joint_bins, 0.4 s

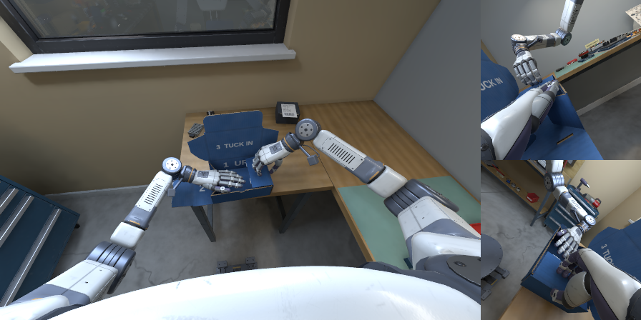R joints 39 44 -47 97 92 -73 -59, 481 -152 949, 0 9 -100, -5 99 9, 30, tips 14 24 125, 21 70 126, 4 69 125, -12 69 122, -27 72 109. L joints 23 17 -29 76 91 -82 -73, 446 26 867, -25 -44 -86, 3 89 -46, 28, tips 50 -105 74, 27 -144 96, 5 -154 102, -18 -144 98, -40 -123 85. Torso joints 798. Base. Head -7 52. Camera 121 -10 1502, 61 -7 -79, -12 -99 0

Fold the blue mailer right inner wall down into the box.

120 121 121 115 115 136 118 81 128 128 128 128 128 128 128 128 128 128 128 128 128 128 128 128 128 128 128 128 128 128 81 127 128 127 128 128 128 128 128 128 128 128 128 128 128 128 128 128 128 128 128 128
